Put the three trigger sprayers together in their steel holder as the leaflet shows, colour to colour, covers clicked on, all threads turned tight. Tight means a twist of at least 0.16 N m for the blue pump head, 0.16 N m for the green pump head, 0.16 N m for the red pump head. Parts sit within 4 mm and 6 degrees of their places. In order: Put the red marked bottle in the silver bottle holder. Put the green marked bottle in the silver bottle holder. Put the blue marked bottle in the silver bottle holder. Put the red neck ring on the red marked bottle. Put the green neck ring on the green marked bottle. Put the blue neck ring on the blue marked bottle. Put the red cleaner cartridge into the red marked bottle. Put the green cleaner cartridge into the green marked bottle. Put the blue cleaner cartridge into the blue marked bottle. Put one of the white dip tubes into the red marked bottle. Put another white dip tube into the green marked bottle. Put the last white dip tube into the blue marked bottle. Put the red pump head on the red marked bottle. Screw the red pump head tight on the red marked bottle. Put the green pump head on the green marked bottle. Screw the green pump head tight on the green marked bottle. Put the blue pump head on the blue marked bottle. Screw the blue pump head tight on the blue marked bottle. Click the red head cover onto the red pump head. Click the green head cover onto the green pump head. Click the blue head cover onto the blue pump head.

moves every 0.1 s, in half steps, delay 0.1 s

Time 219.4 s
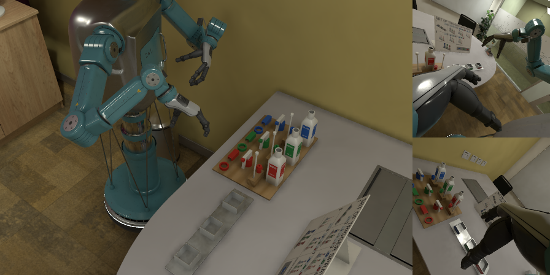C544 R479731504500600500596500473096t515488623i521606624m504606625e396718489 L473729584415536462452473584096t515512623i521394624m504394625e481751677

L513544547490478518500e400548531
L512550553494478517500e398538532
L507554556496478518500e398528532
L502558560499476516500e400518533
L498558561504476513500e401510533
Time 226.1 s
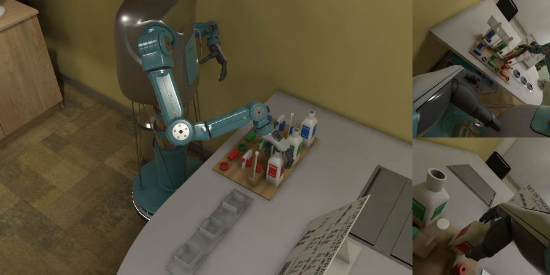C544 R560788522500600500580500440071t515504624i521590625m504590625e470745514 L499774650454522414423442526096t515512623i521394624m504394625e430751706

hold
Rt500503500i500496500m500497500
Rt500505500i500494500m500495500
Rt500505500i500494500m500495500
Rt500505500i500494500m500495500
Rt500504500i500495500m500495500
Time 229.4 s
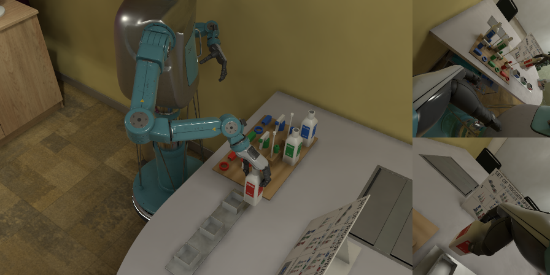C544 R533770483501600500580500441046t515515624i521576625m504577625e442718493 L499774650454522414423442526096t515512623i521394624m504394625e430751706

R419498428
R415496426
R415498426
R415498428
R417496428
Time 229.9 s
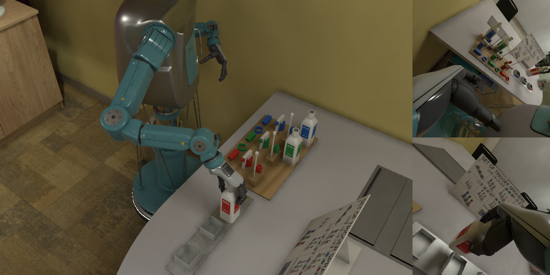C544 R511770464501600500580500441046t515515624i521576625m504577625e423720498 L499774650454522414423442526096t515512623i521394624m504394625e430751706

R417496428
R417498428
R417500428
R419506428
R422516431
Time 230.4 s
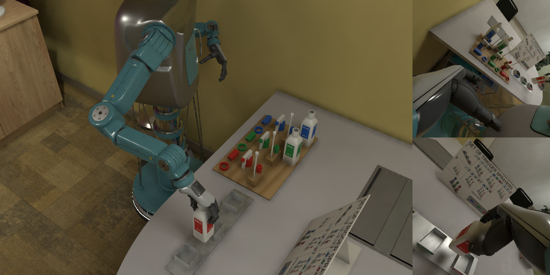C544 R489769445501600500580500440046t515515624i521576625m504577625e413721504 L499774650454522414423442526096t515512623i521394624m504394625e430751706

R441530447
R464542468
R482534486
R493516494
R500504500
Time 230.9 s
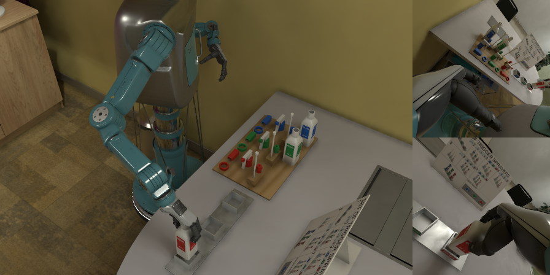C544 R477777436500600500580500441046t515515624i521576625m504577625e413723505 L499774650454522414423442526096t515512623i521394624m504394625e430751706

hold
R500502500
hold
R500500500
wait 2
R500508500502500498500
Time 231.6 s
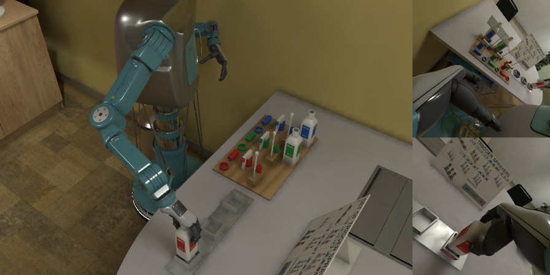C544 R477777435500600500580500440046t515515624i521576625m504577625e413723505 L499774650454522414423442526096t515512623i521394624m504394625e430751706

R500514500e502498498
R500516500
R500514500
R500522500
R500534500
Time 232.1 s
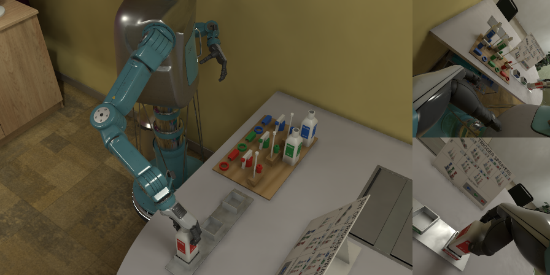C544 R477780435501600501580500440046t515515624i521576625m504577625e414723504 L499774650454522414423442526096t515512623i521394624m504394625e430751706

R500538500
R500534500
R500522500
R500512500t500518497i500487498m500493499
Rt500506499i500496499m500498499
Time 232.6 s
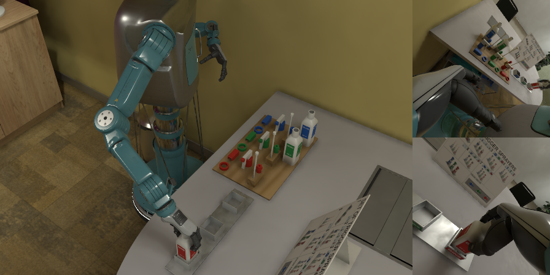C544 R477789435501600501580500440046t515515624i521576625m504577625e416726505 L499774650454522414423442526096t515512623i521394624m504394625e430751706

Rt500499500i500501500m500501500
Ri500501500m500501500
Rt500499500i500502500m500502500
Rt500499500i500502500m500502500
Rt500496500i500506500m500506500
Rt500491500i500510500m500509500
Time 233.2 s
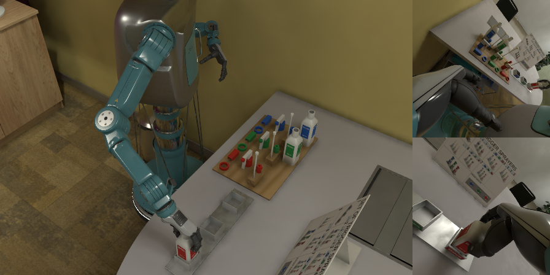C544 R477789436501600501580500440054t515511624i521580625m504580626e417727505 L499774650454522414423442526096t515512623i521394624m504394625e430751706

Rt500494500i500508500
Ri500504500
hold
hold
R503484505
R510466512
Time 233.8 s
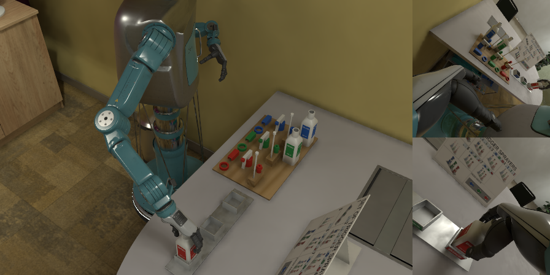C544 R477789436501600501580500440069t515505624i521589626m504589625e417727505 L499774650454522414423442526096t515512623i521394624m504394625e430751706

R530454533
R549452553
R561460570
R568470577
R570476579
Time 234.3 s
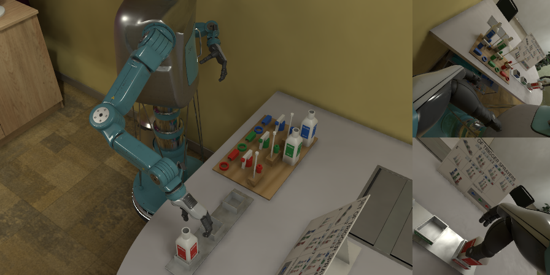C544 R487779446501600501580500440069t515505624i521589626m504589625e413724506 L499774650454522414423442526096t515512623i521394624m504394625e430751706

R572476578t500498500i500502500m500502500
R572478578e521500486
R572478580i500501500e526498483
R570480579e535498480
R570478579
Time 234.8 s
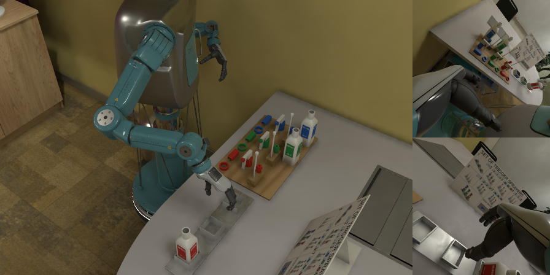C544 R506773467501600500580500440072t515503624i521590626m504590625e417725504 L499774650454522414423442526096t515512623i521394624m504394625e430751706

R570480579
R572480580
R574482580
R572484580
R570488577
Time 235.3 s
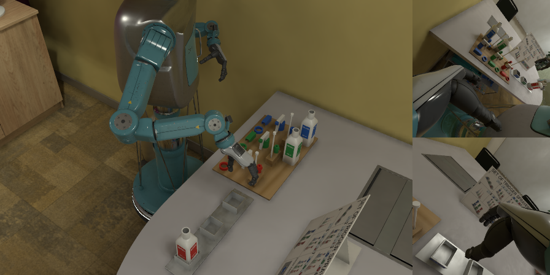C544 R525767488500600500580500440072t515503624i521590626m504590625e432722497 L499774650454522414423442526096t515512623i521394624m504394625e430751706

R570494577
R572496580
R573498582500498500500
R573498582
R573498582
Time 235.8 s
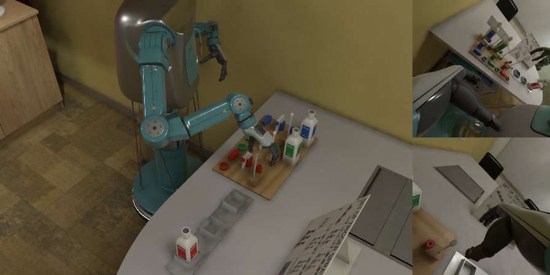C544 R544765509500600500580500440072t515503624i521590626m504590625e455731499 L499774650454522414423442526096t515512623i521394624m504394625e430751706

R573498582
R573498582
R571498582500500500500
R572498580
R572502580
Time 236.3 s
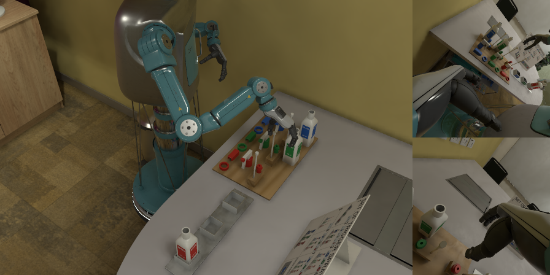C544 R563765531500600500580500440072t515503624i521590626m504590625e481740515 L499774650454522414423442526096t515512623i521394624m504394625e430751706

R568506577
R556514564
R541520547
R522516523
R507508507
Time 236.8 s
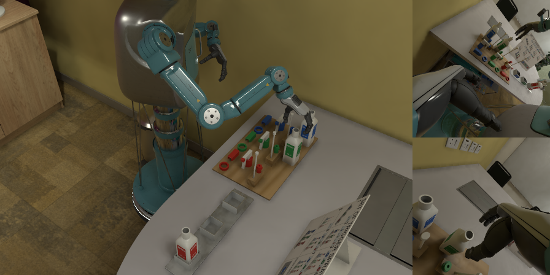C544 R579768549499600500580501440072t515503624i521590626m504590625e497740531 L499774650454522414423442526096t515512623i521394624m504394625e430751706

R500504500
R498504500
hold
hold
hold
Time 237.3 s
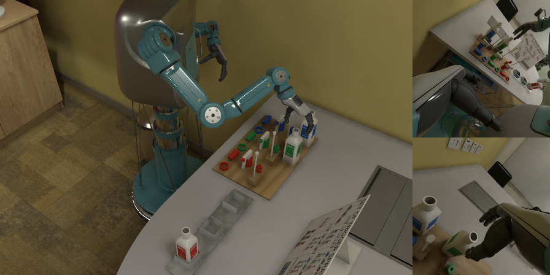C544 R580769550500600500580500440072t515503624i521590626m504590625e497741532 L499774650454522414423442526096t515512623i521394624m504394625e430751706

R500516500
R500538500
R500568500e485516503
R498586500e481520504
R498574500
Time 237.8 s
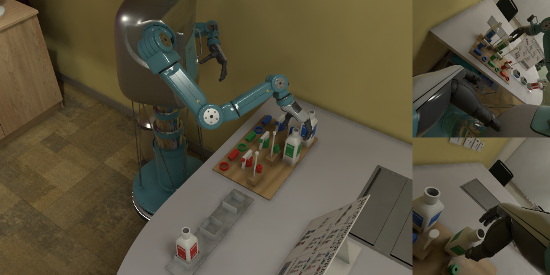C544 R580779549500600500580500440072t515503624i521590626m504590625e495743532 L499774650454522414423442526096t515512623i521394624m504394625e430751706

R498550502
R500524500
R500510500
hold
Rt500503500i500498500m500497500
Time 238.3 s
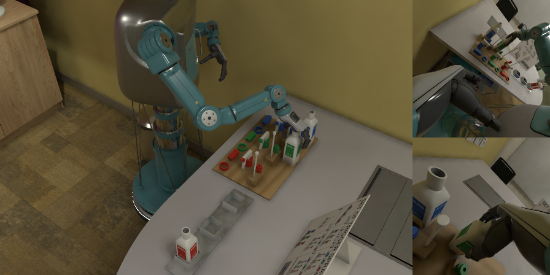C544 R580789550500600500580500441072t515503624i521590626m504590625e493745534 L499774650454522414423442526096t515512623i521394624m504394625e430751706

Rt500505500i500496500m500495500
Rt500505500i500496500m500495500
Rt500505500i500496500m500495500
Rt500504500i500496500m500495500
Rt500504500i500496500m500495500
Rt500504500i500496500m500495500
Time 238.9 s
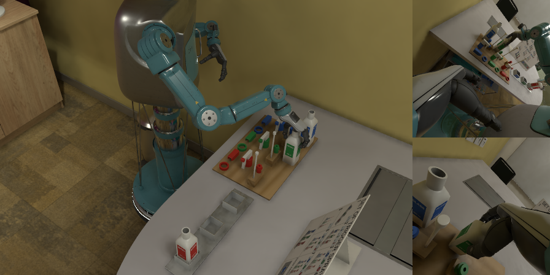C544 R580788550500600500580500441059t515510624i521584626m504583626e493745534 L499774650454522414423442526096t515512623i521394624m504394625e430751706

Rt500504500i500495500m500495500
Rt500504500i500495500m500495500
Rt500499500i500495500m500500499
Rt500501500i500499500m500499500
Rt500511499i500495499m500496499
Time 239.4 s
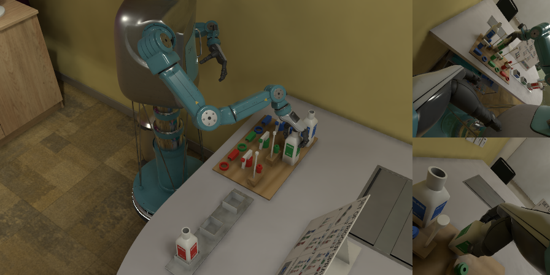C544 R580788550500600500580500441052t515512624i521578626m504578626e493745534 L499774650454522414423442526096t515512623i521394624m504394625e430751706

Rt501521497i500490498m500493498
Rt502525496i500486498m501491498
Ri499486498
Rt502524495i499484497m500490498
hold
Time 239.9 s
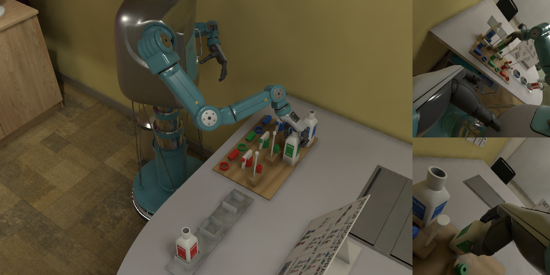C544 R580788550500600500580500441047t515515624i521577625m504577625e493745534 L499774650454522414423442526096t515512623i521394624m504394625e430751706

Rm500490498
hold
R500498500
R500488500
R498474498
